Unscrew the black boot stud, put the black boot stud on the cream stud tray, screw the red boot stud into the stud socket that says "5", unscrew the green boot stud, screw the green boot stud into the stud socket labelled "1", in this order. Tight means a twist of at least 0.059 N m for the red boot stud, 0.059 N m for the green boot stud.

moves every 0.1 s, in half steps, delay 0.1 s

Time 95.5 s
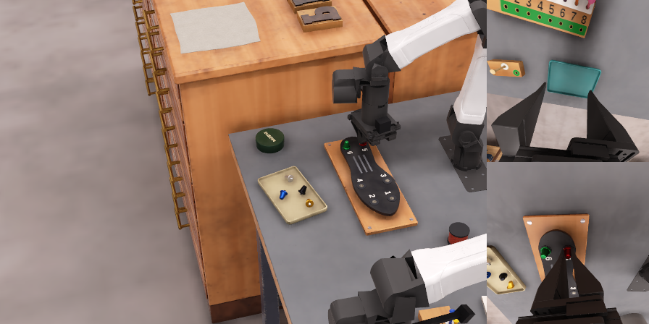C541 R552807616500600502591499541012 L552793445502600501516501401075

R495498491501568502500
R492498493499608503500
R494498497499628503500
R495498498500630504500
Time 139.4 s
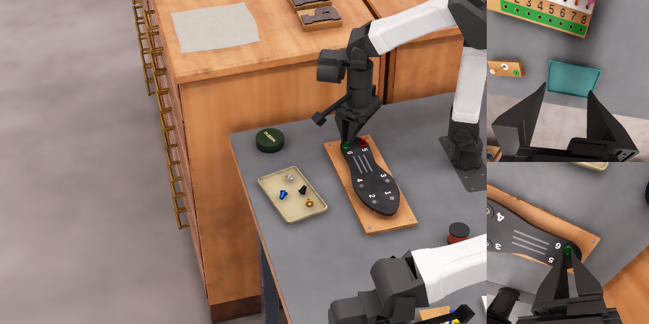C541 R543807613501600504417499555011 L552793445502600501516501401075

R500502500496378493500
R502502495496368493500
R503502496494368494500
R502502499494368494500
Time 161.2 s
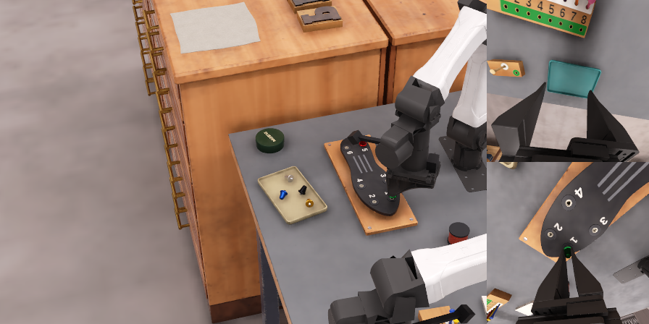C541 R562805568504600500536498593011 L552793445502600501516501401075

R502514499499502498500
R501508493498526501500
R498504488496552502500
R497504486496570500500
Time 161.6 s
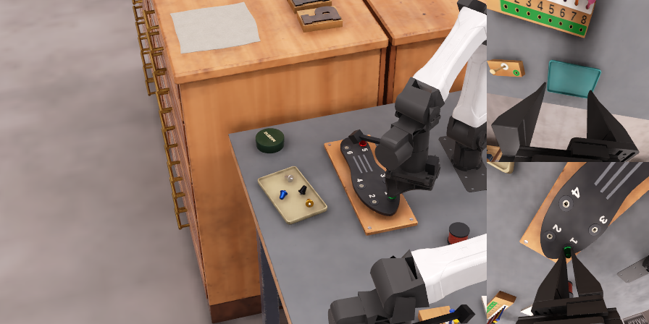C541 R562806568503600499550499587011 L552793445502600501516501401075

R497506486496578502500
R494506489495594503500
R493506495496612505500
R492506498494624506500
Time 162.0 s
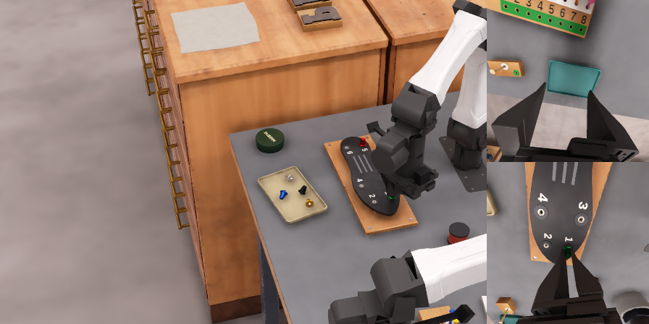C541 R562806569501600498586500552011 L552793445502600501516501401075

R492506498494628506500
R492506498493628504500
R489508497495628503500
R488508495496630505500
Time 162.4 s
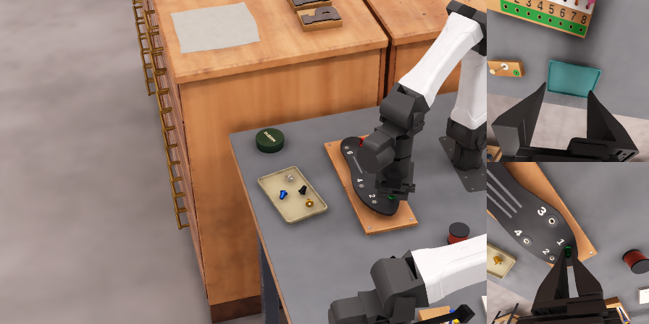C541 R562806569496600497596503471011 L552793445502600501516501401075

R488508495498628505500
R496506497498630505500
R503506501500630504500
R505504502500630504500
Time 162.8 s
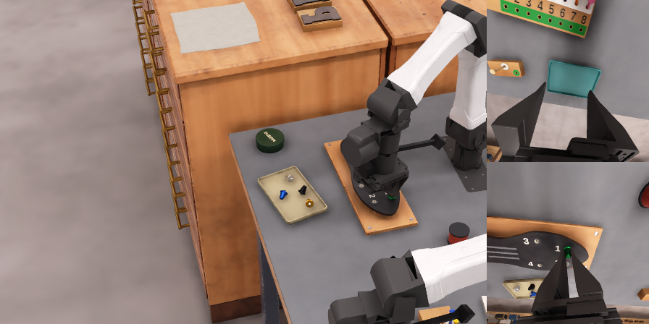C541 R563806569494600501543503410011 L552793445502600501516501401075

R507506505500628504500
R506506506500628504500
R503506505500628504500
R504506507502628504500
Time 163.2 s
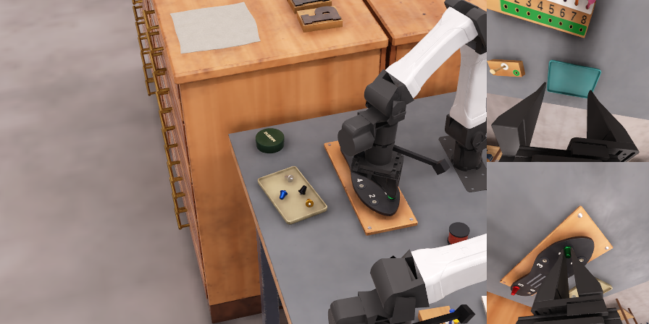C541 R563806569494600505452502412011 L552793445502600501516501401075

R504506507502630504500
R506506503501626502500
R511506499501618502500
R510506501503580501500
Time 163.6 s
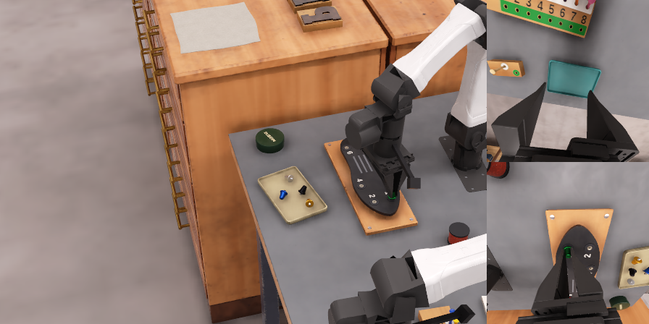C541 R564806568498600507406500467011 L552793445502600501516501401075

hold
hold
hold
R505496504501500497500
R498488505500502496500
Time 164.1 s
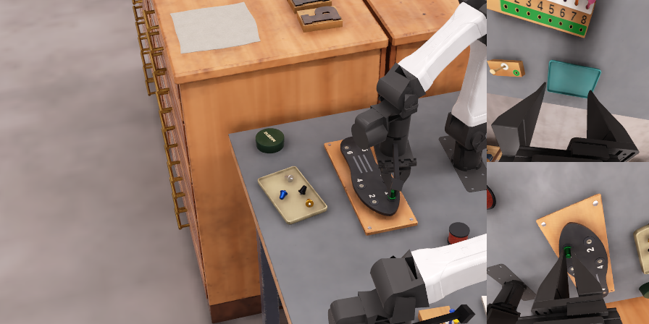C541 R563806568498600508400499491011 L552793445502600501516501401075

R496486505
hold
hold
R496488502500500500514
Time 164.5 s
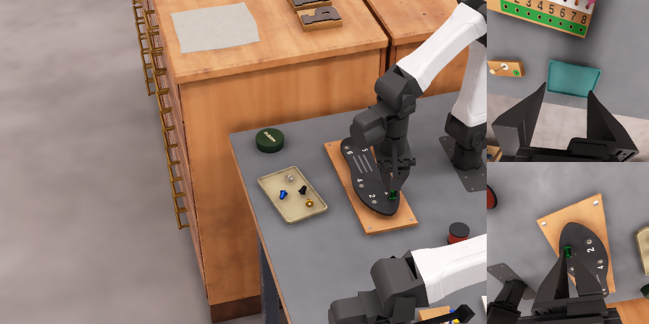C541 R563806569500600508400501492011 L552793445502600501516501401075

hold
hold
hold
R491488500499494503500
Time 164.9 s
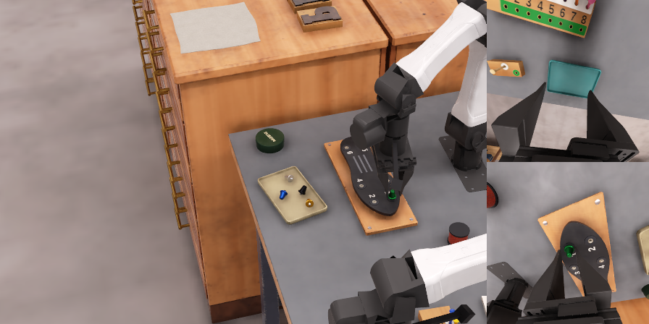C541 R564806569501600508400502492025 L552793445502600501516501401075

R487492500496460502500
R487498500497422499500
R489504501496396497500
R493506499495388496500
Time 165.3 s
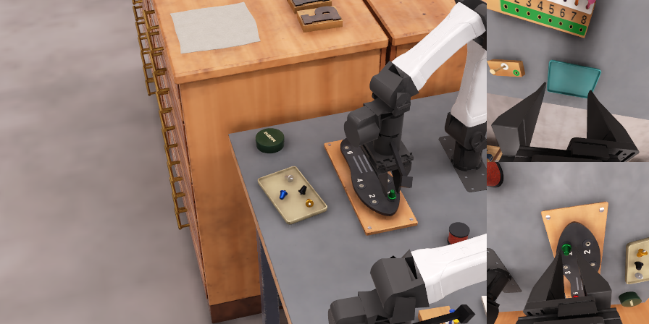C541 R562805569499600507408501460025 L552793445502600501516501401075

R498506496495384496500
R499508494495382496500
R498506492497384495500
R498502492498382496500
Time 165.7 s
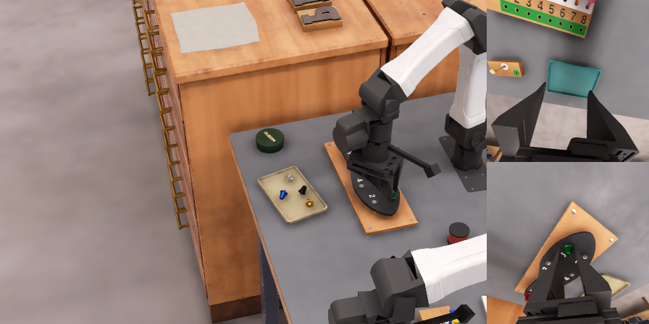C541 R563807569499600503461503408025 L552793445502600501516501401075

R496498493498384496500
R497496495500384496500
R497498495500384496500
R499498494501382497500
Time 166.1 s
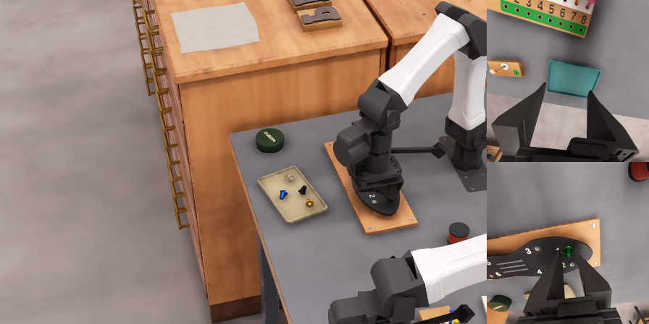C541 R563806569499600503544503410025 L552793445502600501516501401075

R500498496501384497500
R501498497501392497475
R502498499499428498500
R504498503500466500500
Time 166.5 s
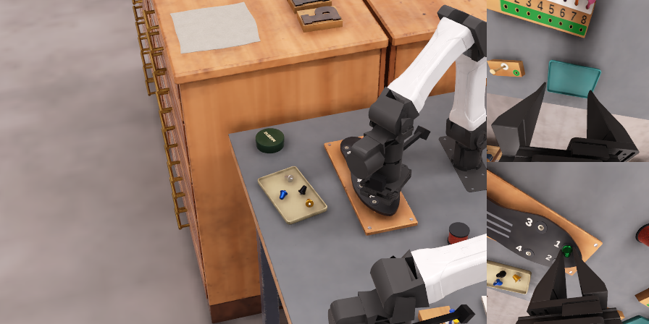C541 R562806568499600502590502456012 L552793445502600501516501401075

hold
R505500502500504500500
R502500504500542500500
R500500504500584500500
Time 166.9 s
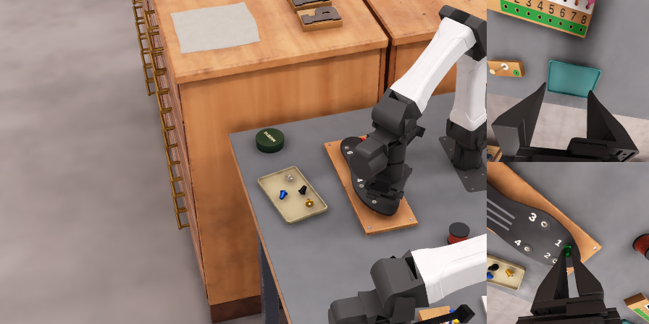C541 R562806569498600503588503453012 L552793445502600501516501401075

R503500505498608501500
R506500506498618501500
R506500506498616501500
R505500504498616501500
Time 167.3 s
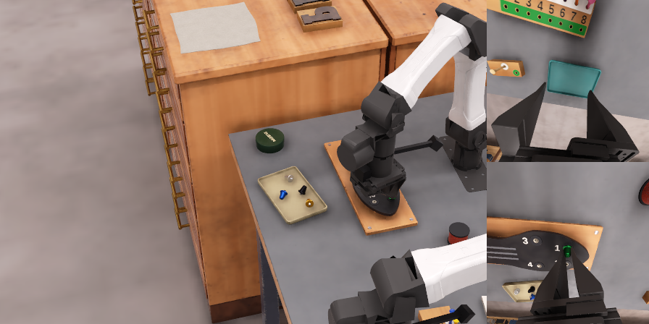C541 R562806569498600502534503406012 L552793445502600501516501401075

R505498504496616502500
R504498503497618504500
R503498501497618504500
R503498501498616501500
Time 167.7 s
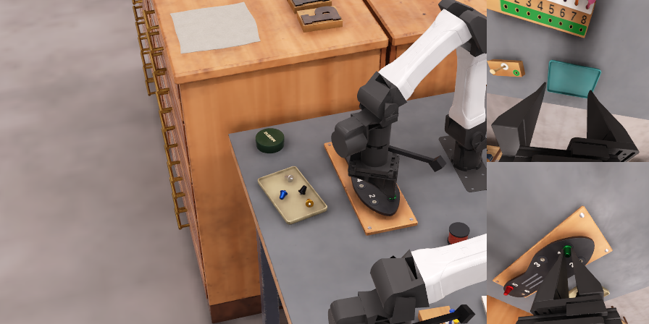C541 R563807569498600503460502409012 L552793445502600501516501401075

R505498502498616501500
R506498503500614500500
R507498501499614503500
R508498498499606503500
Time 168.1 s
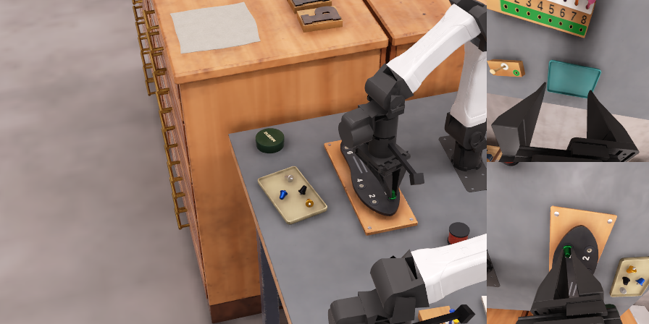C541 R563807569500600503408501460012 L552793445502600501516501401075

R506498499499572503500
R506498499500532500500
hold
R507498501
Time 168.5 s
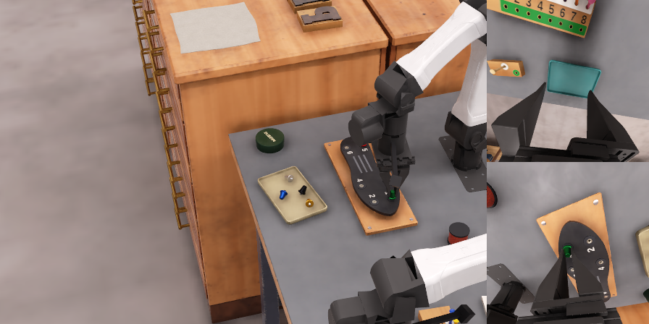C541 R563807569500600503400500491012 L552793445502600501516501401075

R507498501500500500513
hold
hold
hold
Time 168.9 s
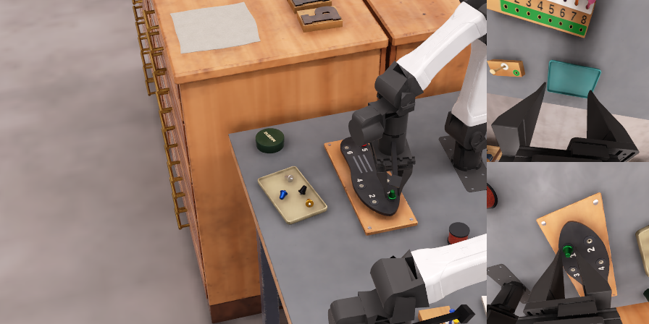C541 R563807569500600503400500491025 L552793445502600501516501401075

R505500502500494500500
R495498503500456500500
R486496503500412500500
R486496499500382500500
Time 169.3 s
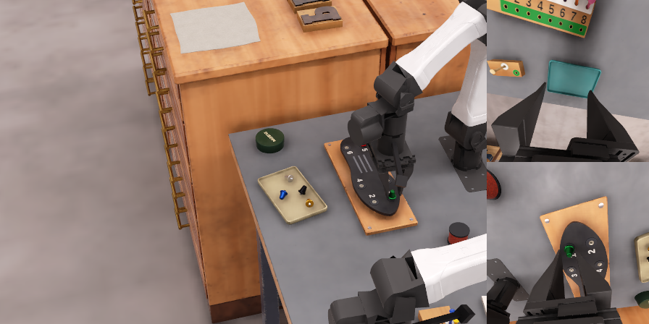C541 R563806569500600503406501465025 L552793445502600501516501401075

R490498494500370500500
R493500495502368499500
R495502496501368497500
R495500496501366497500
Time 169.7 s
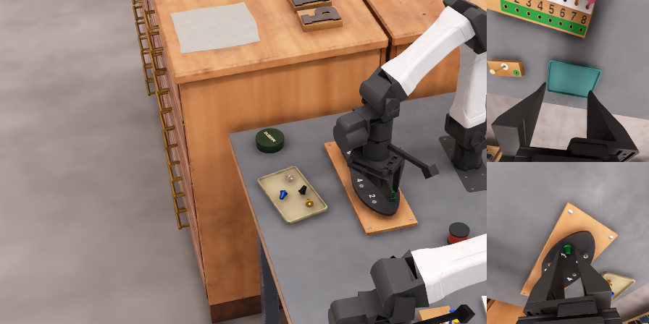C541 R563806569499600503464502407025 L552793445502600501516501401075

R496498497503366496500
R494498497503366496500
R494498497503366496500
R497498499501368497500
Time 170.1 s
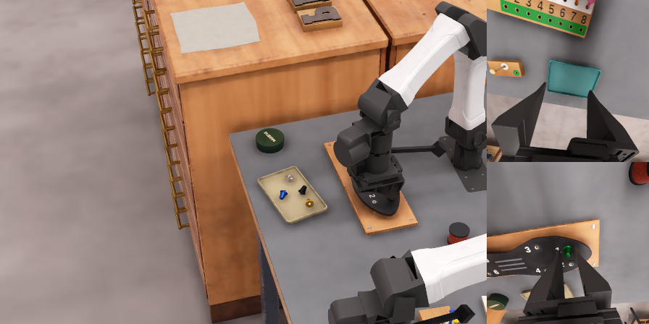C541 R563806569499600503549503413025 L552793445502600501516501401075

R500498500501368497500
R500498500502370499500
R502498499502368499500
R500496500500366500500
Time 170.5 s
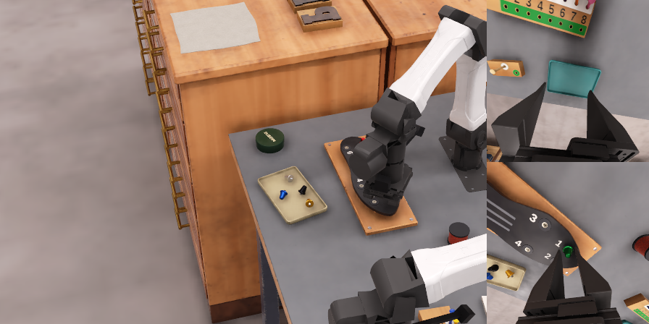C541 R563806569499600503595502469025 L552793445502600501516501401075

R497496499502366499500
R501498502502368499500
R504500503503370496500
R504500507504372495500
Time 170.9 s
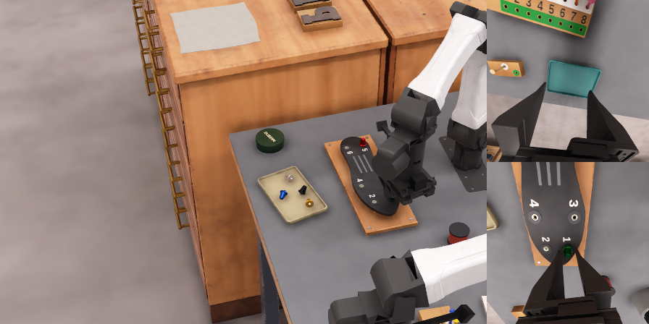C541 R563806569499600503578499562025 L552793445502600501516501401075

R499500507503380496475
R501500506502418499500
R502500508502464499500
hold
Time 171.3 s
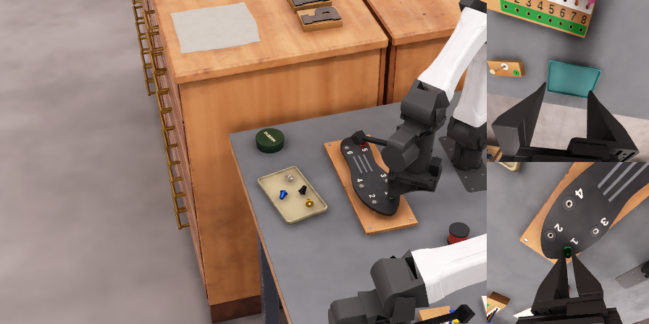C541 R562806569498600502533498594011 L552793445502600501516501401075

R505498509502506499500
R500498500501544502500
R495498491497590504500
R491500496497622504500
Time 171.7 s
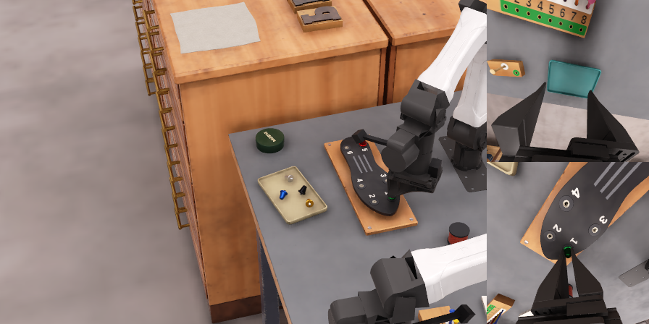C541 R562806568498600502557499582011 L552793445502600501516501401075

R490500499497630504500
R492502498497632504500
R493502499498632505500
R493502499498634505500
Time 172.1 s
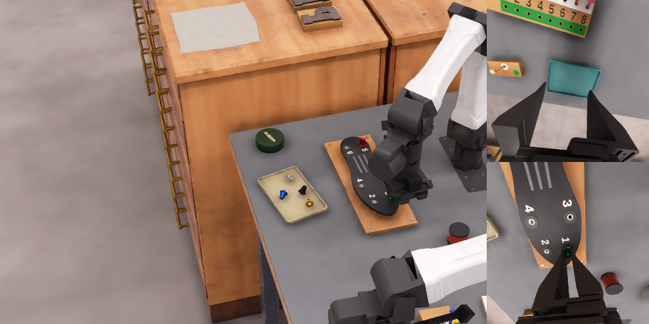C541 R562806569499600503599501511011 L552793445502600501516501401075

R494502501498632505500
R493502499498632505500
R493502499500634504500
R496502502498634505500
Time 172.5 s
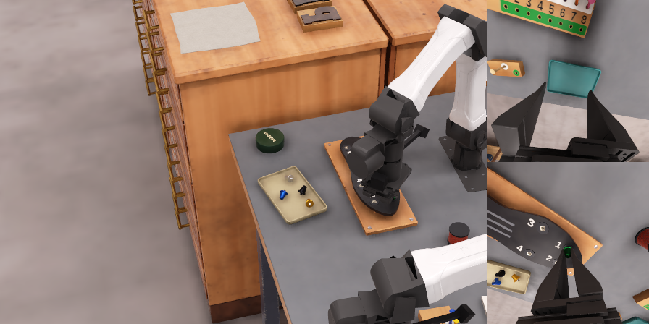C541 R563806569500600503580502440011 L552793445502600501516501401075

R497502504499632507500
R496502502499632507500
R496502502498632508500
R495502503498630508500
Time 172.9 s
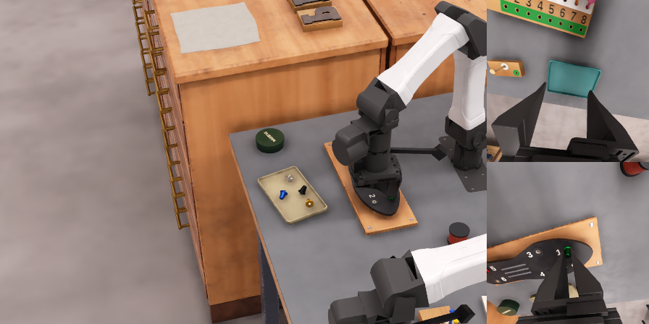C541 R563806569500600503506503400011 L552793445502600501516501401075

R496502505499632507500
R498502505501632506500
R501502506503632505500
R505502504503630505500
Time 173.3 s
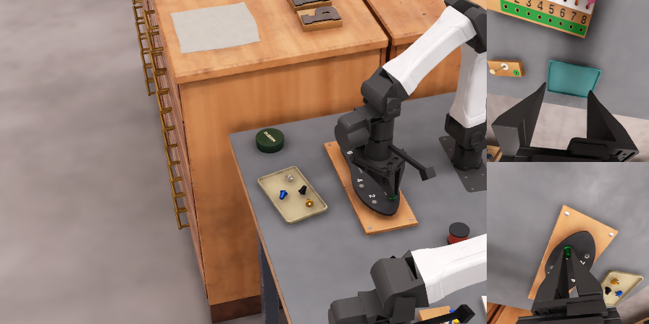C541 R563806569500600502420501440011 L552793445502600501516501401075

R505500502502618504500
R505500504504580503500
hold
R506500506503510501500
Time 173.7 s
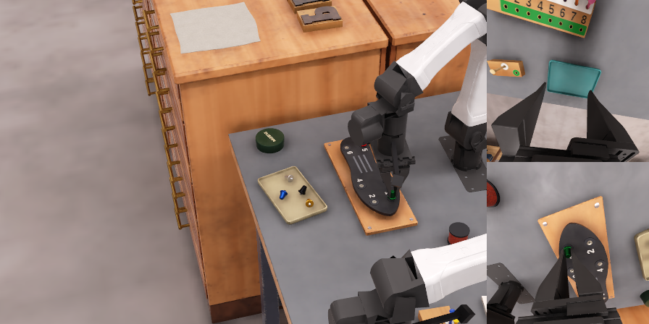C541 R563806568500600503400500491011 L552793445502600501516501401075

hold
R507502505
hold
R507500505504500500514
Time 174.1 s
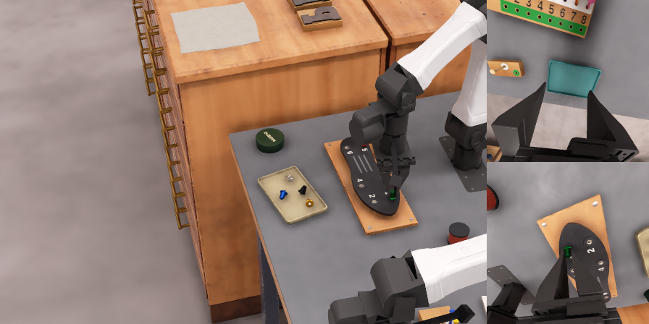C541 R563806568500600502400500492011 L552793445502600501516501401075

hold
R506500506502500499500
hold
R504500503502492499500
R495500503501454502500
